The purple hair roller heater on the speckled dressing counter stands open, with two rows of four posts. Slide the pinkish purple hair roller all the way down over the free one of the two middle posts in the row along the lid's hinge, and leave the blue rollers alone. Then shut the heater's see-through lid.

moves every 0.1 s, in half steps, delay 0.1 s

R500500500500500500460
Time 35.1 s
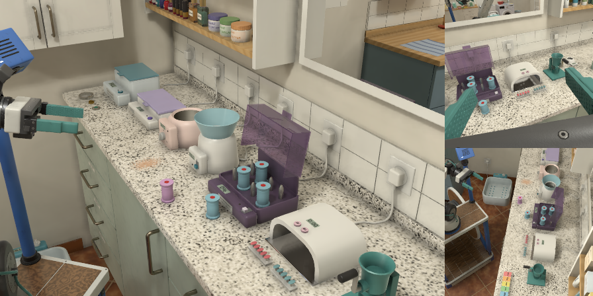C526 R431598484597519516519484403110

R507498515500502496460
R516498537502502490460
R527500560504500485500
R537502578505498482460
R539508592505492482488
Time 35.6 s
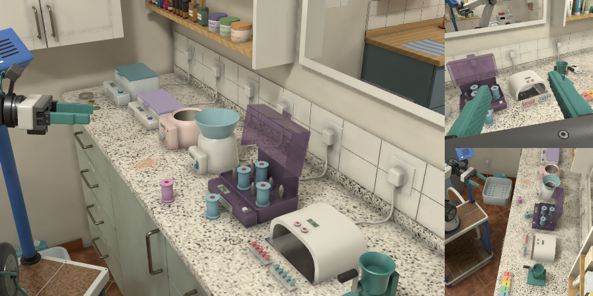C526 R435598494598511516517485403062

R539518598505484487500
R539530598503480492500
R537540597502478495500
R533552593500474500500
R528562588497472503500
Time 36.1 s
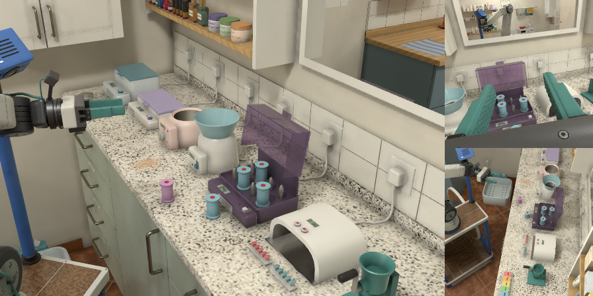C526 R446606520595501531530486406060

R525574581495472509500
R520584574493472514500
R516590565493474518500
R513598558492474521500
R508602551489476525500
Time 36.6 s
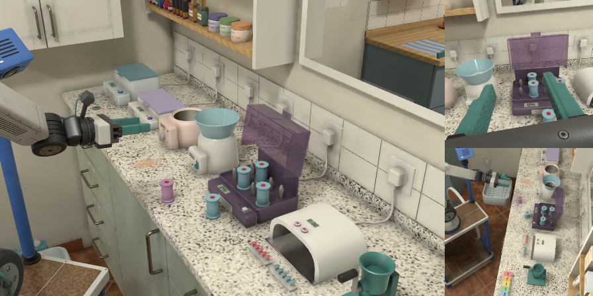C526 R452628540584514553554486417060

R503604542488478527500
R502604534487480530500
R500604529485484531500
R497598523484486529500
R497590517484488529500
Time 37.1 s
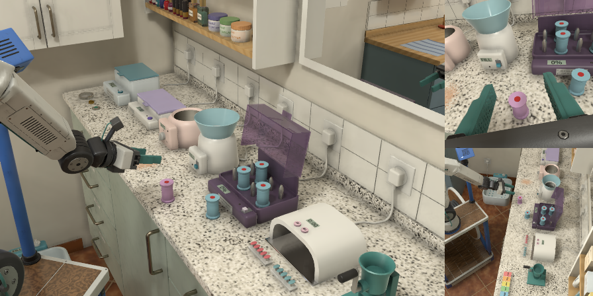C526 R453657551566541563571494430060

R496574511486492524500
R497556508490494517500
R497534503494496511500
hold
hold
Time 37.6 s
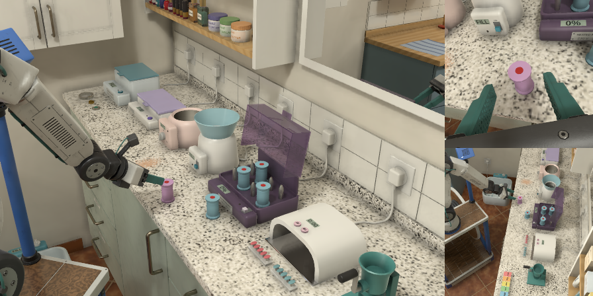C526 R453673553554557562576500435060

R502502504500500500485
R511516515
R522532525
R527538532
R527534532
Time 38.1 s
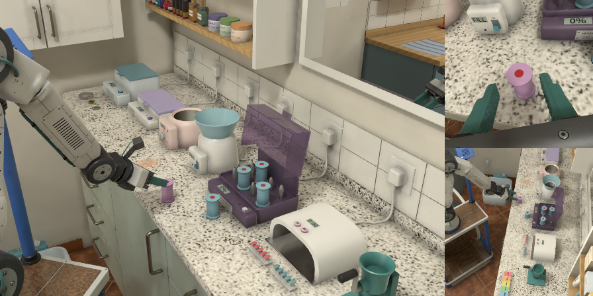C526 R456677557553558562576500435045

R526528528
R521522522
R510512513
R502504505
hold
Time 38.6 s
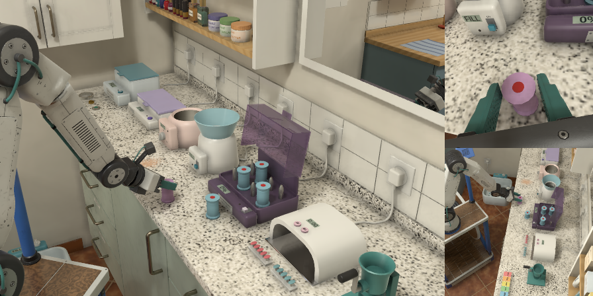C526 R461683563554557562576500435045

hold
R499500498500500500497
hold
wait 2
R500500500500500500497
hold
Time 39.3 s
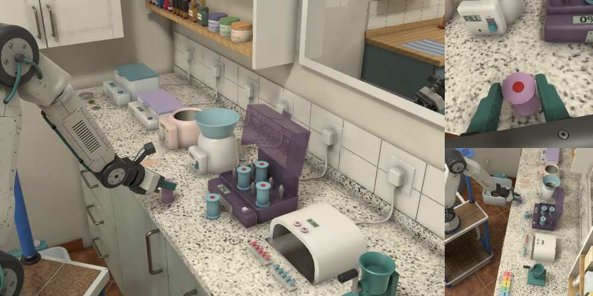C526 R461683563554557562576500435039

R500500500500500500497
hold
R500498500500500500497
hold
R500496500
R500480500
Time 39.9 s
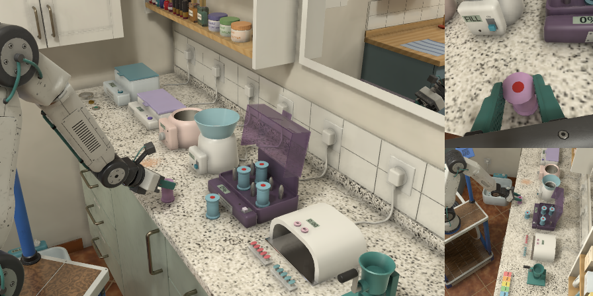C526 R461683563554557562576500435035

R500458500
R504432500503502497500
R512416497504504494500
R529412491506508493500
R549420487506512493500
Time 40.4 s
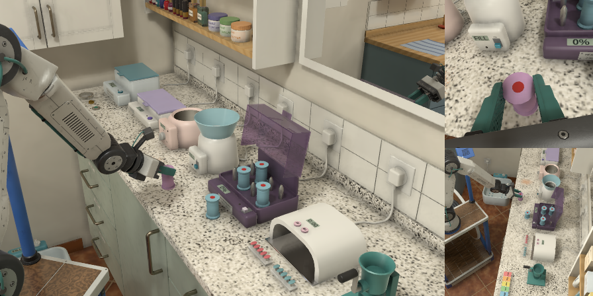C526 R462670563556555562575499433035

R570440480502516495500
R584460473497518499500
R591476473496520502500
R595488473497520503500
R597492472497518503500
